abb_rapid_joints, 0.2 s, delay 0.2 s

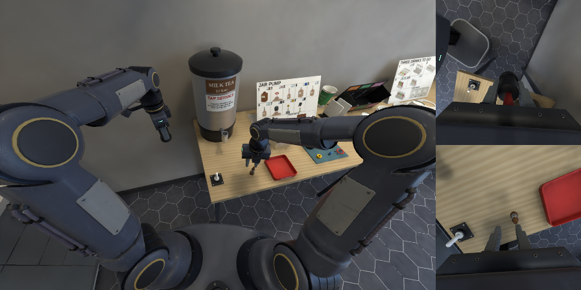R joints -13 28 5 108 -27 54 35, 425 -131 96, 0 0 -100, 0 -100 0, 30. L joints -35 18 -37 87 -9 78 124, 455 247 247, 0 0 -100, 84 54 0, 36. Torso joints 512. Base. Camera 50 4 672, 64 4 -77, 6 -100 0
T_ROB_R: MoveAbsJ [-12.5,28.0,4.5,107.5,-27.2,53.6,34.6], vmax, fine, tool0;
T_ROB_R: g_MoveTo 29.6;
T_ROB_L: MoveAbsJ [-35.4,18.5,-37.4,87.0,-9.4,78.0,124.0], vmax, fine, tool0;
T_ROB_L: g_MoveTo 36.4;
Set_torso [512.0];
Set_base [0.0,0.0,0.0];

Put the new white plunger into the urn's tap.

T_ROB_R: MoveAbsJ [-24.2,32.3,6.9,105.9,-25.9,55.5,47.8], vmax, fine, tool0;
T_ROB_L: g_MoveTo 26.6;
